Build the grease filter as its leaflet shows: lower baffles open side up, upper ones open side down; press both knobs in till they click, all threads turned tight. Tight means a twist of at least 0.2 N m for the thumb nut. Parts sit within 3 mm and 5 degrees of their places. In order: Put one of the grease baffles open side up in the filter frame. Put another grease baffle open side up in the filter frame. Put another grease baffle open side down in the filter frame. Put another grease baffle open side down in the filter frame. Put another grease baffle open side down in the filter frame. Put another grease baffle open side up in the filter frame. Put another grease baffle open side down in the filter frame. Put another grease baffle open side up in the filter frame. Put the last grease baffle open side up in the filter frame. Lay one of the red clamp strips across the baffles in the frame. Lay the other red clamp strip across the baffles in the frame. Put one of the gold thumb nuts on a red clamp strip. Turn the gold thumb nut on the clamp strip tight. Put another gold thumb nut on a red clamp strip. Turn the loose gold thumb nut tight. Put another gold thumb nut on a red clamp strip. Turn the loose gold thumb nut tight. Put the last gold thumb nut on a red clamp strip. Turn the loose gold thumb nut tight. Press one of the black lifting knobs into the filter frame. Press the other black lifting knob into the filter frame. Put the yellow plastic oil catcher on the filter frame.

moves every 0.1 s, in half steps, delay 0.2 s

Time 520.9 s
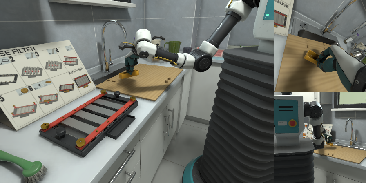C525 R489570457497600505448494585000t515542624i524554626m506556624r490542556l478542551e580551444

B498514581
B498514581
B499513577
B498512573
R502498500 B499511566
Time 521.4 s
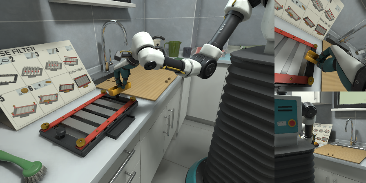C525 R483570406496600504426494567000t515542624i524554626m506556624r490542556l478542551e574551419

B499510559
B499509548
B499507537
Rt503515495m500492496r500501500 B500504525
B500502512
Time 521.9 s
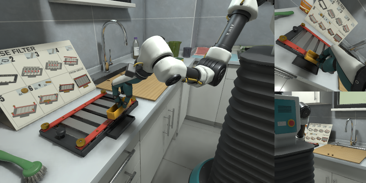C525 R488570368495600503413494550000t515542624i524554626m506556624r490542556l478542551e574551399

hold
hold
hold
hold
R502514502500506500500
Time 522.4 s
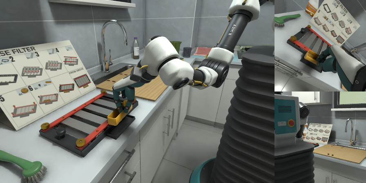C525 R490570362495600502412494547000t515542624i524554626m507556624r490543556l478542551e575551395

R499534508500512500500
R499546508500512500500
R499542506500508502500
R502530502
R502522500500502500500
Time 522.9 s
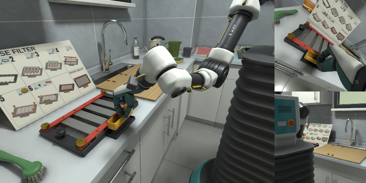C525 R489577363495600503415494552000t515542624i524554626m507556624r490543556l478542551e575551395

R504516501
R502514500
hold
R502500500t502515494i499492497m499491495
hold
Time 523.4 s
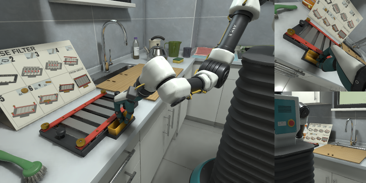C525 R489582363495600503416494553000t515542624i524554626m507556624r490543556l478542551e577552396

hold
Rt501510496i498495498m499494497
Rt500502499i499499499m500499499
Rt500499500i499502500m500502500
Rt500497500i500504500m500504500
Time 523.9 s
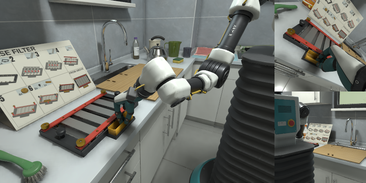C525 R489583363495600503416494553000t515541624i525554626m507556624r490543556l478542551e577552396

Rt500496500m500504500
Rt500497500
Rt500497500i500503500m500499500r500499501l500499501
Ri499501500m500497501r500500503
R502492498m499498501r500498506l501498505
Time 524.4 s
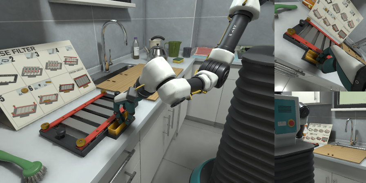C525 R489583363495600503416494553007t515537624i525558626m507560624r490543556l478542551e577552396

R502478498r500499503l501499504
R504462501i500499499r500497504l501498504
R504450501r500498504l500500504
R502446500l500500504
R500450500
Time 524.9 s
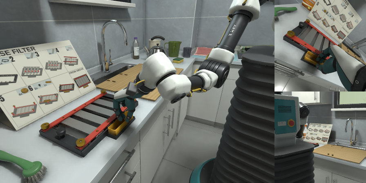C525 R489578363495600503416494553008t515536624i524559625m506558625r490540562l479539556e576551395

R502460500r500501501
Rr500501501
hold
R502496500
hold
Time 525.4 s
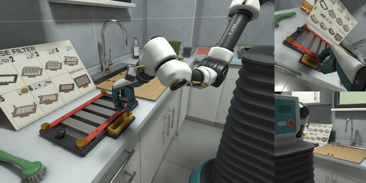C525 R489570363495600503416494553007t515536624i524558625m506558625r490540566l478539559e574550394

Rt500497500i500503500m500503500
R513484496t500485500i500515500m500515500
R526468487t500473500i500525500m500521500
R541446477498500498500t500465500i500532501m500533500
R554430471497500495500t501467499i500532500m500536500
R561420468497500494500
R563420468499500494500t500487498
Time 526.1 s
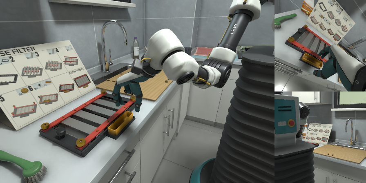C525 R494564361496600502416495553067t515506625i524588626m506586626r490540566l478539560e576550391

R552432473499500496500t500495499i500504499
R541450479499500496500
R526468489
R513484496
hold
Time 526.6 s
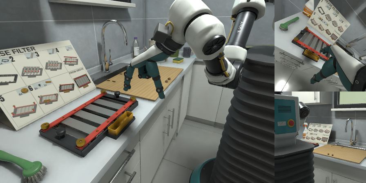C525 R506549354499600500416499554096t515488623i524606624m506606625r490540566l478539560e580547380

hold
hold
hold
hold
hold
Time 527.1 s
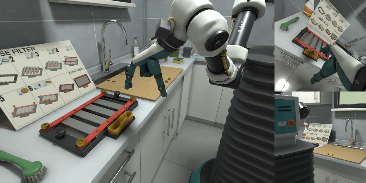C525 R507548354500600500416500554096t515488623i524606624m506606625r490540566l478539560e580546379

hold
hold
hold
hold
hold
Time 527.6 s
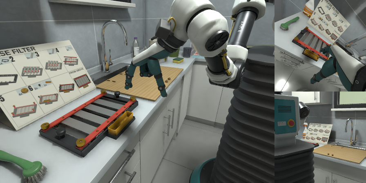C525 R507548354500600500416500553096t515488623i524606624m506606625r490540566l478539560e580546379

done
